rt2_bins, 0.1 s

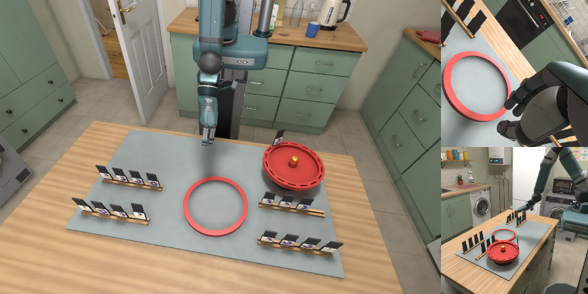R 492 33 983, 5 -7 -100, 99 15 3, 18, tips 15 31 124, 21 63 126, 4 64 125. Base. Camera 1002 129 1479, -69 -7 -72, -15 99 5

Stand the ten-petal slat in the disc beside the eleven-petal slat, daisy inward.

0 135 110 126 124 128 123 208 128 128 128 128 128 128 128 128 128 128 128 128
